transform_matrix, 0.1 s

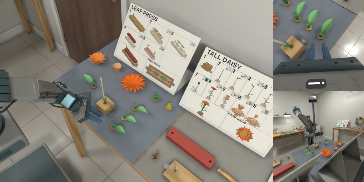R 450 -238 864, 48 -41 -77, -66 -75 -1, 21. Camera 174 -798 1793, 41 47 -78, 76 -65 0
matrix: 0.580 -0.656 0.482 0.450 -0.511 -0.754 -0.412 -0.238 0.634 -0.007 -0.773 0.864; gripper: 0.021

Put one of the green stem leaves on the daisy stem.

matrix: 0.468 -0.754 0.461 0.459 -0.540 -0.656 -0.526 -0.247 0.700 -0.003 -0.715 0.863
